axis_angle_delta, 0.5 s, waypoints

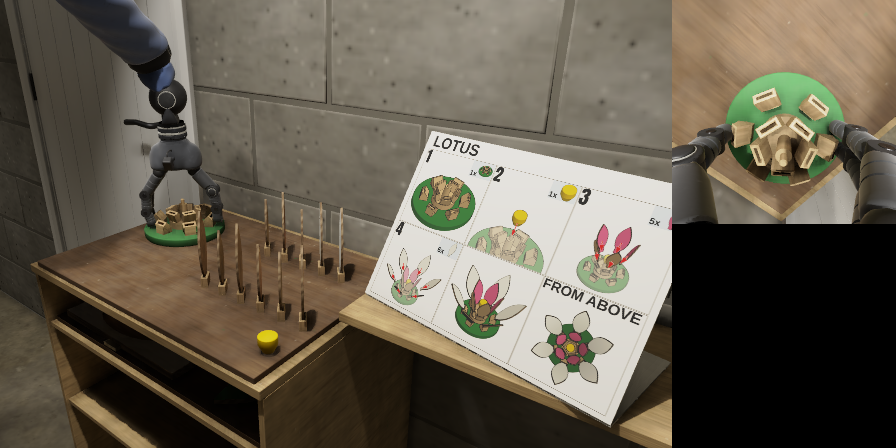R 414 -931 58, 0 -2 -100, 22 98 -2, 129, tips 0 -78 177, 15 69 180, -15 78 178. Base. Camera -790 -1011 511, 90 -21 -38, -22 -98 1

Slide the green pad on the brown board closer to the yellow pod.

position: -7.6 7.4 0.0; rotation: 0.04 0.02 1.00 13.0; gripper: 11.0; thumb: 0.0 1.8 0.1; index: 0.0 -0.9 0.0; middle: 0.0 -1.8 0.2
base: 0.0 0.0 0.0
